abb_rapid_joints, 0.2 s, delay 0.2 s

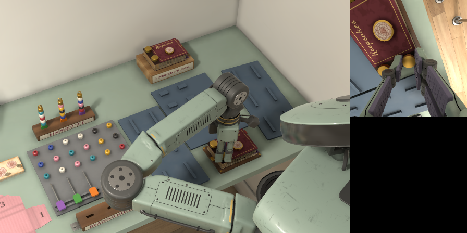R joints -33 93 76 133 78 98 35, 510 -185 57, 0 0 -100, -69 72 0, 20. Torso joints 618. Base. Camera -27 693 1328, 42 -52 -74, -76 -64 2
MoveAbsJ [-33.4,93.3,75.8,133.2,77.7,98.3,35.3], vmax, fine, tool0;
g_MoveTo 19.7;
Set_torso [618.0];
Set_base [0.0,0.0,0.0];

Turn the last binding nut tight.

MoveAbsJ [-33.8,94.5,76.3,133.4,77.4,97.0,88.0], vmax, fine, tool0;
g_MoveTo 13.9;
Set_base [-0.1,0.2,0.0];
